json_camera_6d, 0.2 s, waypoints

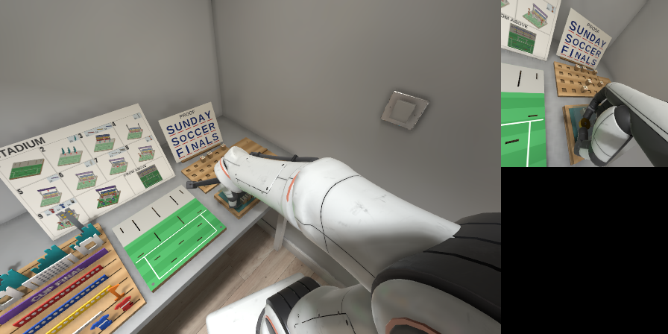R -66 102 751, 0 73 69, -12 -68 72, 9, tips 24 44 154, 26 85 156, 9 64 89, -14 61 79, -31 59 72. Camera 637, 0 -72 -70
{"arm": {"position": [-0.066, 0.102, 0.751], "rotation": [-0.993, 0.077, -0.087, -0.116, -0.684, 0.720], "gripper": 0.009, "thumb": [0.024, 0.044, 0.154], "index": [0.026, 0.085, 0.156], "middle": [0.009, 0.064, 0.089], "ring": [-0.014, 0.061, 0.079], "little": [-0.031, 0.059, 0.072]}}

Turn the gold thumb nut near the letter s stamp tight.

{"arm": {"position": [-0.066, 0.102, 0.751], "rotation": [-1.000, -0.013, 0.020, 0.024, -0.691, 0.722], "gripper": 0.000, "thumb": [0.027, 0.061, 0.147], "index": [0.029, 0.068, 0.147], "middle": [0.009, 0.063, 0.090], "ring": [-0.015, 0.061, 0.079], "little": [-0.030, 0.059, 0.072]}}
